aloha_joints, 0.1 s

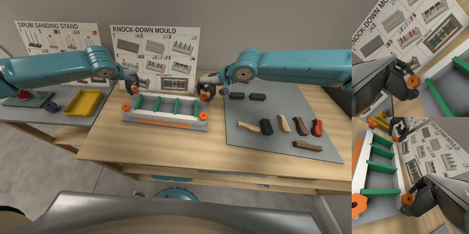R joints 108 37 -110 100 78 -40 26, 558 -96 899, -1 0 -100, 72 70 -1, 24, tips 14 19 124, 15 74 125, 6 43 72. L joints 98 52 -97 106 53 -63 63, 581 237 900, 0 2 -100, -100 2 0, 23, tips 10 -21 123, 23 -72 125, 6 -45 63. Torso joints 247. Base. Camera 164 5 1290, 57 4 -82, 7 -100 0
[1.712, 0.899, -1.686, 1.841, 0.934, -1.100, 1.096, 0.24, 0.010, -0.021, 0.123, 0.023, -0.072, 0.125, 0.006, -0.045, 0.063, 1.887, 0.642, -1.921, 1.739, 1.361, -0.692, 0.457, 0.25, 0.014, 0.019, 0.124, 0.015, 0.074, 0.125, 0.006, 0.043, 0.072, 0.247, 0.000, 0.000, 0.000]

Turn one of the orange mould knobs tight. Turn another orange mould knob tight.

[1.693, 0.814, -1.664, 1.837, 0.852, -1.340, 1.434, 0.23, 0.011, -0.021, 0.124, 0.023, -0.071, 0.125, 0.006, -0.044, 0.063, 1.799, 0.642, -1.810, 1.599, 1.730, -0.728, -0.195, 0.25, 0.014, 0.019, 0.124, 0.015, 0.073, 0.125, 0.006, 0.043, 0.073, 0.248, 0.000, 0.000, 0.000]
